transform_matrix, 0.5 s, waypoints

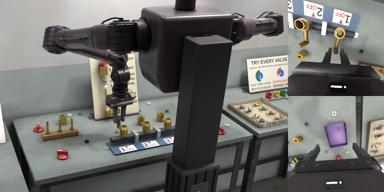R 395 -386 174, 0 0 -100, -10 -100 0, 110. L 320 115 97, 0 0 -100, -13 99 0, 27. Base. Camera -1121 741 896, 82 -42 -40, -43 -90 6
right matrix: 0.995 -0.098 -0.002 0.395 -0.098 -0.995 -0.001 -0.386 -0.002 0.001 -1.000 0.174; gripper: 0.110
left matrix: -0.991 -0.134 -0.004 0.320 -0.134 0.991 -0.004 0.115 0.005 -0.003 -1.000 0.097; gripper: 0.027
base: 0.000 0.000 0.000

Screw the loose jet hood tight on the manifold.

right matrix: 0.995 -0.098 -0.002 0.395 -0.098 -0.995 -0.002 -0.386 -0.002 0.002 -1.000 0.174
left matrix: -0.365 -0.931 0.000 0.321 -0.931 0.365 -0.005 0.115 0.005 -0.001 -1.000 0.098
